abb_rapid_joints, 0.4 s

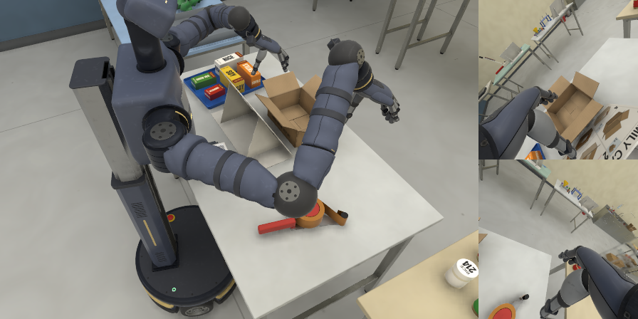R joints 93 44 -59 98 67 -98 46, 584 -216 445, 0 0 -100, 100 0 0, 96, tips 15 -12 123, 21 106 124, 4 106 125, -13 107 122, -28 104 102. L joints 79 56 -55 137 67 -102 70, 430 194 347, 0 0 -100, -100 0 0, 96, tips 15 12 123, 21 -106 124, 4 -106 125, -13 -107 122, -28 -104 102. Torso joints 711. Base. Camera 154 -809 1024, 10 66 -75, 98 -18 -3
T_ROB_R: MoveAbsJ [92.9,43.6,-59.4,97.6,66.8,-98.2,45.8], vmax, fine, tool0;
T_ROB_R: g_MoveTo 96.0;
T_ROB_R: Set_thumb [15.0,-12.0,123.1];
T_ROB_R: Set_index [21.1,105.6,124.2];
T_ROB_R: Set_middle [4.0,106.3,125.3];
T_ROB_R: Set_ring [-12.5,106.7,121.6];
T_ROB_R: Set_little [-28.1,104.4,102.2];
T_ROB_L: MoveAbsJ [78.6,56.1,-55.5,137.0,66.9,-102.4,70.5], vmax, fine, tool0;
T_ROB_L: g_MoveTo 96.0;
T_ROB_L: Set_thumb [15.1,12.0,123.1];
T_ROB_L: Set_index [21.1,-105.7,124.2];
T_ROB_L: Set_middle [4.0,-106.2,125.3];
T_ROB_L: Set_ring [-12.5,-106.9,121.5];
T_ROB_L: Set_little [-28.1,-104.4,102.2];
Set_torso [710.9];
Set_base [0.0,0.0,0.0];

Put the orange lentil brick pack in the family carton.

T_ROB_R: MoveAbsJ [92.9,43.5,-59.4,97.7,66.8,-98.2,45.9], vmax, fine, tool0;
T_ROB_L: MoveAbsJ [71.6,70.6,-52.8,136.5,67.5,-92.0,61.2], vmax, fine, tool0;
T_ROB_L: g_MoveTo 75.1;
T_ROB_L: Set_thumb [15.3,-2.9,124.3];
T_ROB_L: Set_index [21.0,-90.5,125.6];
T_ROB_L: Set_middle [4.0,-91.3,125.3];
T_ROB_L: Set_ring [-12.5,-91.7,121.6];
T_ROB_L: Set_little [-27.6,-93.6,107.7];
